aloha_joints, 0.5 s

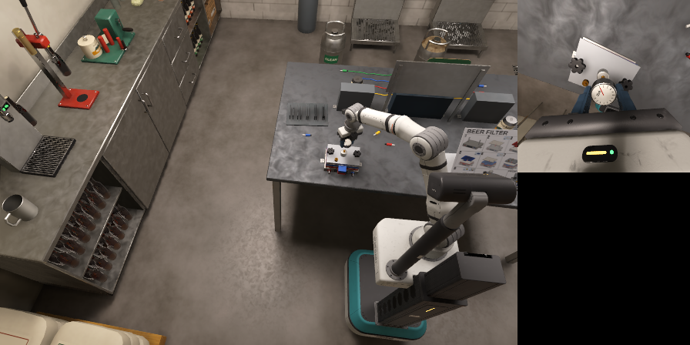R joints -40 31 88 0 61 -166, 504 370 181, 0 -1 -100, 45 -89 0, 44. Torso joints 507. Base. Camera -507 605 1493, 52 12 -85, 13 -99 -6
[-0.696, 0.538, 1.542, -0.004, 1.067, -2.906, 0.40, 0.507, 0.000, 0.000, 0.000]

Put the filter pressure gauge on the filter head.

[-0.701, 0.539, 1.545, -0.004, 1.060, -2.914, 0.31, 0.507, 0.000, 0.000, 0.001]
